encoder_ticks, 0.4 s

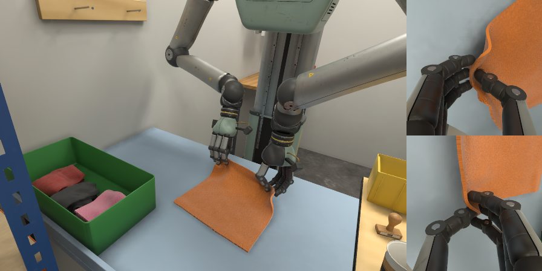R joints 1 34 -82 115 43 -68 46, 269 -58 62, 37 10 -92, 93 -11 36, 0, tips 0 -4 142, 23 0 144, 0 11 148, -23 -1 144. L joints 64 29 -122 111 -53 -42 -59, 302 132 53, 8 0 -100, 70 -71 6, 4, tips 0 9 143, 23 -8 145, 0 -13 146, -23 -8 145. Torso joints 939. Base. Camera 922 271 506, -76 -47 -44, -55 83 5
2061,2430,1119,3361,2542,1276,2577,0,0,-4,142,23,0,144,0,11,148,-23,-1,144,2772,2379,661,3316,1449,1572,1376,4,0,9,143,23,-8,145,0,-13,146,-23,-8,145,939,0,0,2048

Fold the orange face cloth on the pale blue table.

2062,2429,1108,3359,2557,1278,2572,0,0,5,137,23,0,143,0,-2,143,-23,-2,143,2769,2379,660,3317,1449,1571,1377,0,0,-2,138,23,-4,143,0,-4,143,-23,-3,143,939,0,0,2048
